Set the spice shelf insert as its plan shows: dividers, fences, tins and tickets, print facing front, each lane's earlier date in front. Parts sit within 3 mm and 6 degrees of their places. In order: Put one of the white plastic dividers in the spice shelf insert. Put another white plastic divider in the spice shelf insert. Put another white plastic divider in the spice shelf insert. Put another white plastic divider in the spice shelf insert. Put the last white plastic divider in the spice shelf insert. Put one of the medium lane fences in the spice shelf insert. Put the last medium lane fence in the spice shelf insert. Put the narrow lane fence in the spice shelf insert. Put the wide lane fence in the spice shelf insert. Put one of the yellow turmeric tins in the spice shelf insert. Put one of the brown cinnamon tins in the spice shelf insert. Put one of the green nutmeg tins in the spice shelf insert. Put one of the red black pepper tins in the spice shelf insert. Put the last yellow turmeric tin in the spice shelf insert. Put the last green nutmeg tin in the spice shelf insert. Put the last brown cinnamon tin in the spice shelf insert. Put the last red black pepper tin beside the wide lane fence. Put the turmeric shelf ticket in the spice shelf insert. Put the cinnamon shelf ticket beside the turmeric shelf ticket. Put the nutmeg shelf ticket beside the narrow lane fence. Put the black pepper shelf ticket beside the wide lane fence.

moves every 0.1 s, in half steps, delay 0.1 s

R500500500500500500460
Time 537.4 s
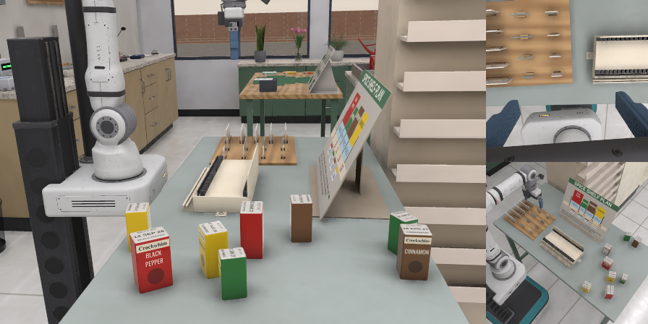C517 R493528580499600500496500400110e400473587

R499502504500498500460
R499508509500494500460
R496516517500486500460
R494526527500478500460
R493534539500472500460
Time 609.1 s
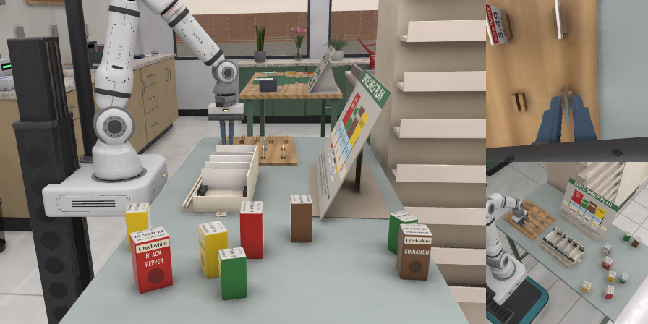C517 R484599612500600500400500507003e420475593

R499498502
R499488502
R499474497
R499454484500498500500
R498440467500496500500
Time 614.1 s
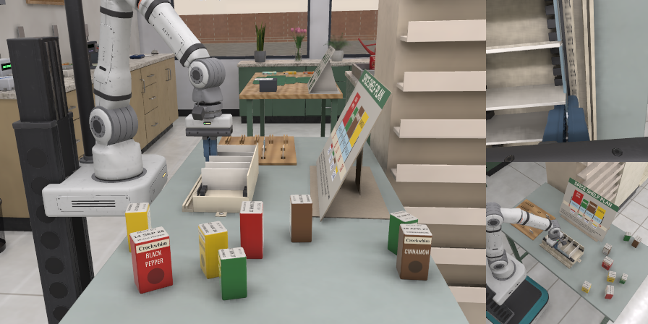C517 R476592530499600500401499511013e418475574

hold
R500498500
R500488500
R500474500
R500452500
R503436507
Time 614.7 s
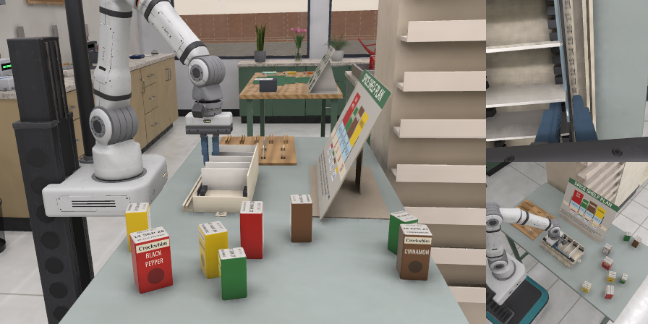C517 R476588530499600500401499511013e415474576

R517442536
R531458567500500500505
R541482586500498500500
R543502593
R545514596
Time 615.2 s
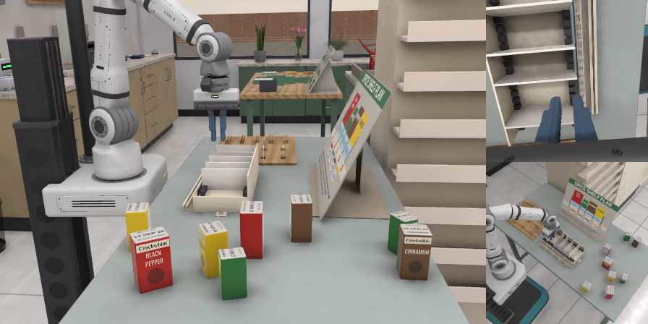C517 R483577545500600499400500510018e410474582

R545518596
R544518595503498499500
R544518595
R545518596
R545518596
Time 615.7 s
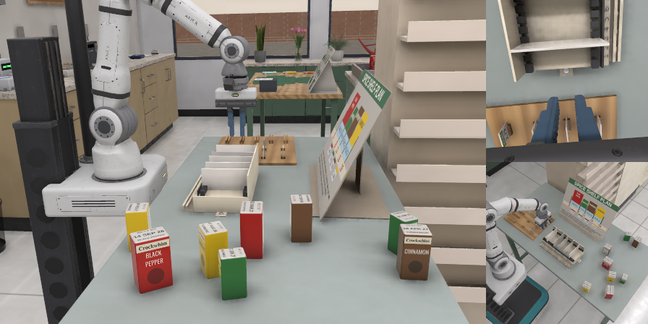C517 R496582573499600499400499509018e418474584

R545518596501498498500
R545518596
R545518596
R545520594
R539522585500498500500
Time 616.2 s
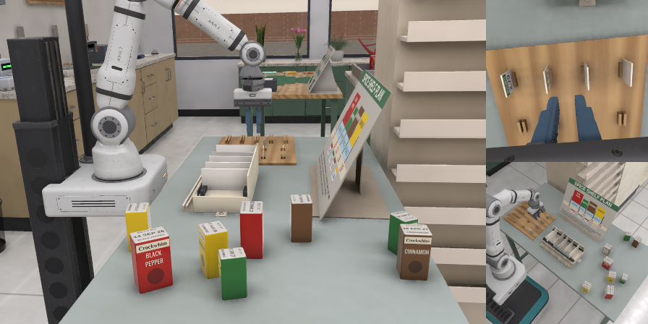C517 R508586599500600499400500508018e430477590

R534524571
R522522546
R512518525
R505510511
hold
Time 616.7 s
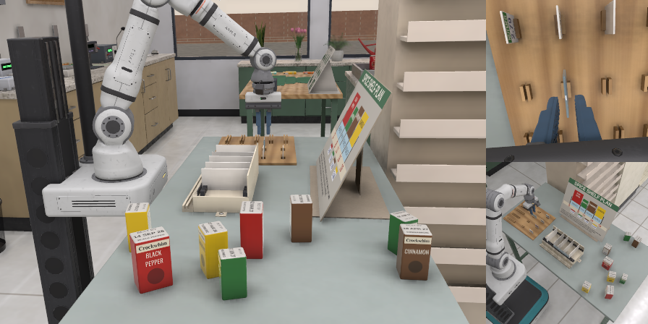C517 R514591610500600499400500507018e438480595

hold
hold
hold
R499504497
R499510497
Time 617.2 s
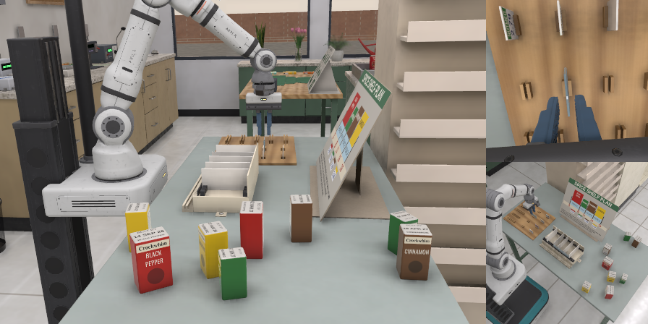C517 R514592610500600499400500507018e438481595

R499518497502500501500
R499524497
R500526500
R499524502
R500520500
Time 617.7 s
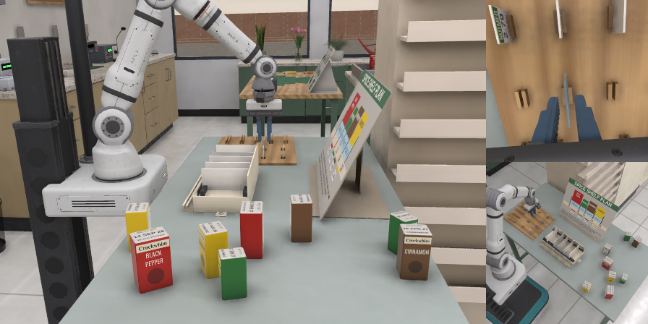C517 R514598609499600500400499507018e442482595

R500512500
R500504500
hold
R500500500500500500482
hold
hold
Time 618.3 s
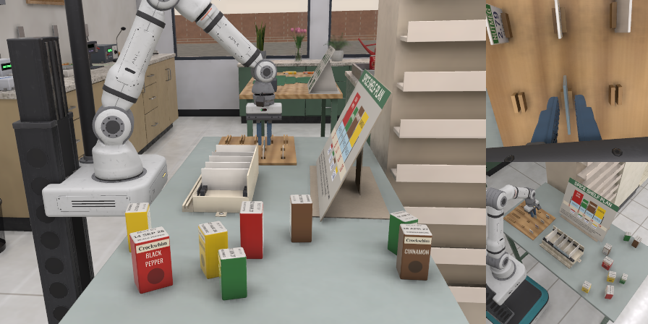C517 R514599609499600500400499507014e443482595

hold
hold
hold
R500496500
R500486500
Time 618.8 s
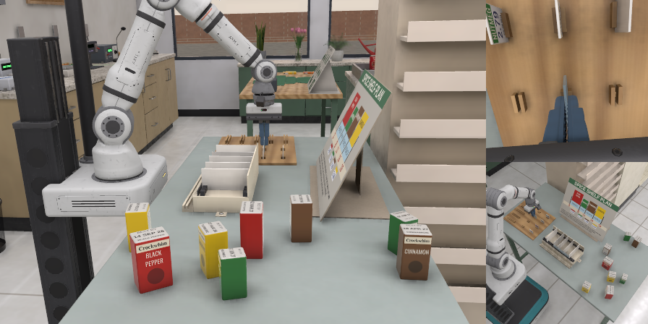C517 R514599609499600500400499507002e442482595

R498474496
R489460478500498500500
R477450455500494500500
R465452430500492500500
R456460412500490500500
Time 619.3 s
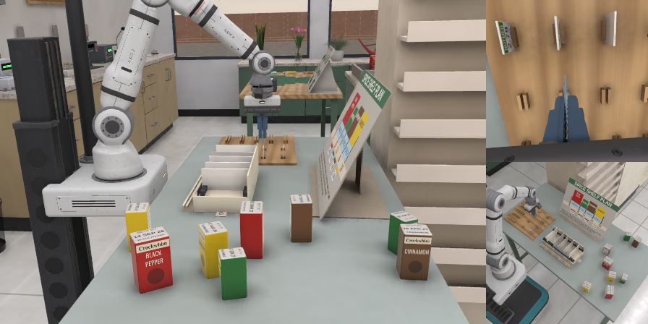C517 R509589600500600500400500503002e432478591

R452466404500490500500
R450468403497488501500
R452468404497488501500
R452468404499488502500
R451466401499488502500
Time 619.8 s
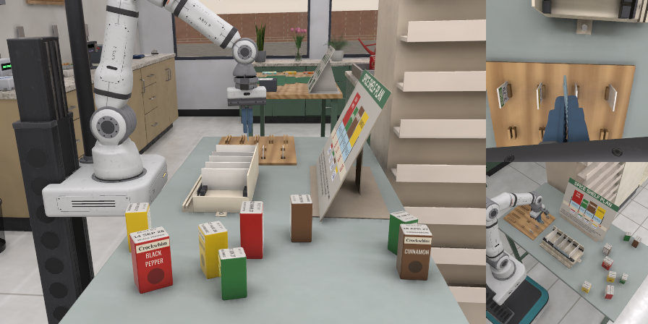C517 R496580575500600500400500493002e416474585

R451468401499488502500
R451470401497488501500
R450474403497488501500
R456486409499490502500
R462502421499492502500
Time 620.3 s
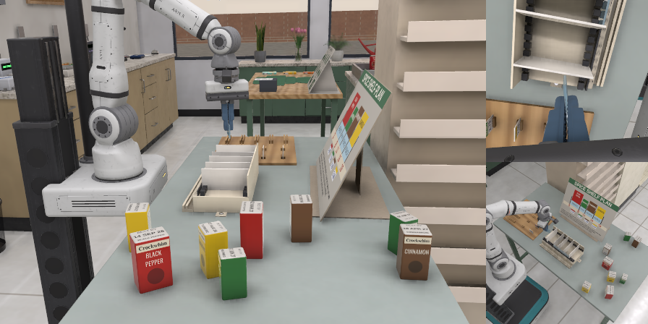C517 R483573549500600501402500482002e407473584

R477516448497494501500
R490522476
R497516493
hold
hold
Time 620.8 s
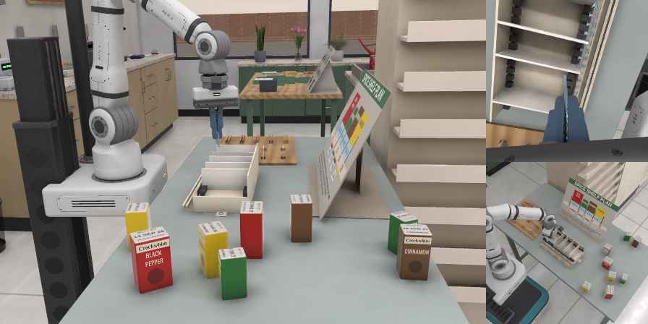C517 R480576542500600500402500480002e408473583

hold
R497504501502510501500
R496508502502522501500
R496516502500522500500
R496522502500516500500
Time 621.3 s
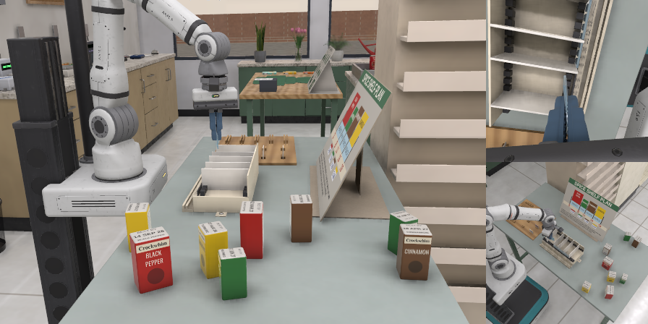C517 R479577542499600500401499489002e409473582

R494526501500518500500
R494528498500522500500
R494526498500522500500
R494524498500518500500
R496522499
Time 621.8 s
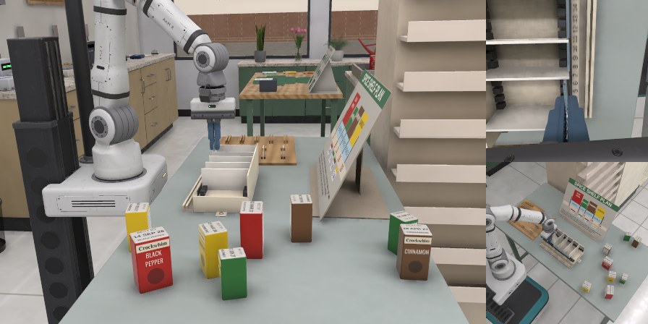C517 R477585542499600500400499509002e411474581

R498520499
R500520500
R500518500500502500500
R500516500
R500514500
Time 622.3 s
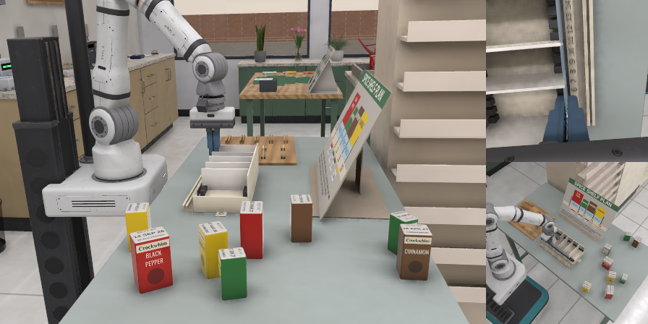C517 R477590542499600500401499511002e414474579

R500510500
hold
hold
R500502500500500500511
hold
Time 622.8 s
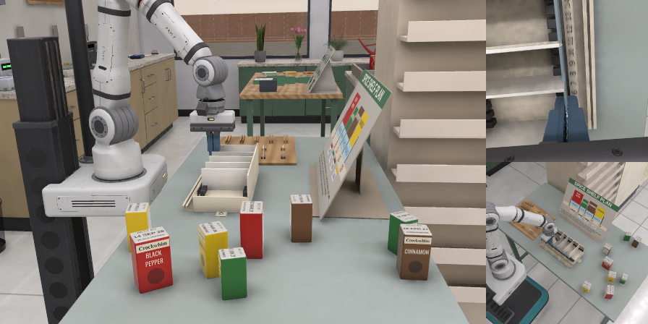C517 R477592542500600500401500511007e415474579

hold
hold
R500492500
R500480500
R500460500
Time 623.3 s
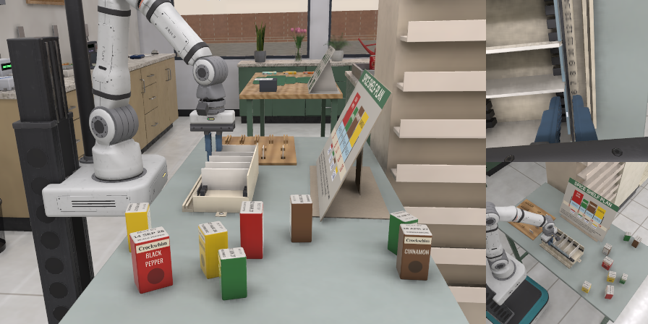C517 R477589542500600500401500511013e414474579

R499436497
R491430474500498500540
R478444437500496500540
R469466406500494500540
R467486395500494500540
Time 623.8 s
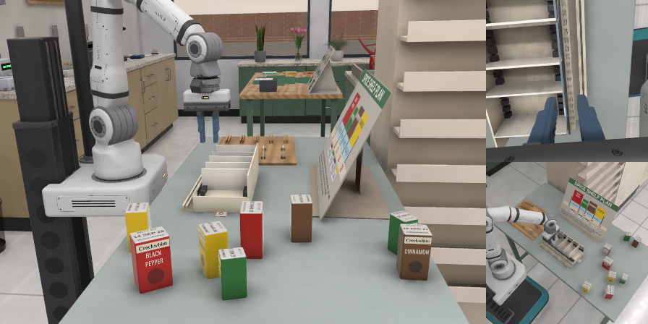C517 R473575530500600500400500508032e408473581

R467498393499494502500
R465504391499494502500
R464506390499494502500
R464506390499494502500
R465506391499494502500
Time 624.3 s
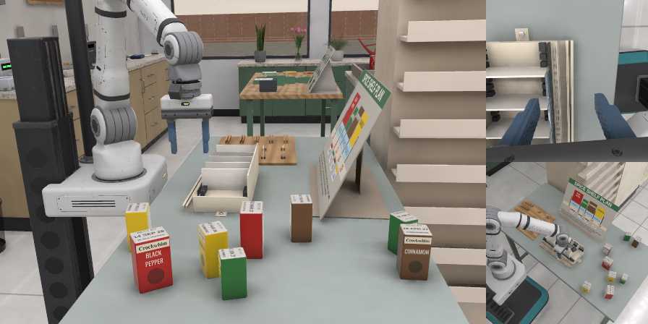C517 R464575502500600501400500502063e414476569

R466504390497494501500
R465504389497492501500
R464506390500492500500
R465506391500494500500
R465506391497494501500
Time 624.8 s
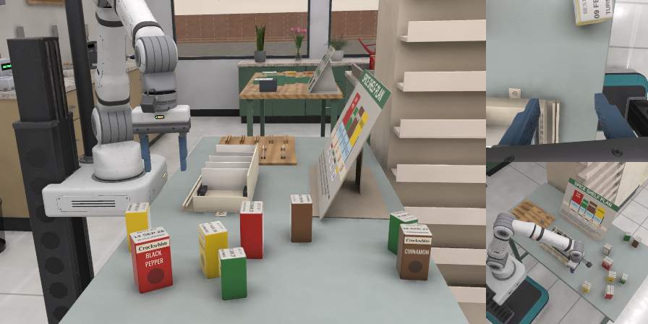C517 R454576472500600501400500496063e418482550

R466508397497494501500
R469510406
R478514427499496502500
R487518455
R495514479
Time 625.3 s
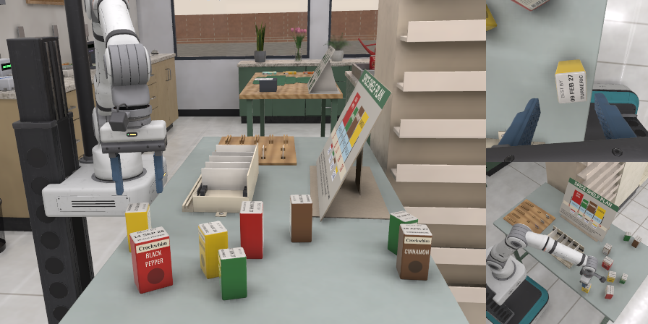C517 R447580450500600501400500492063e419490534

R497506493498500499500
hold
hold
hold
R501504503
R498510503
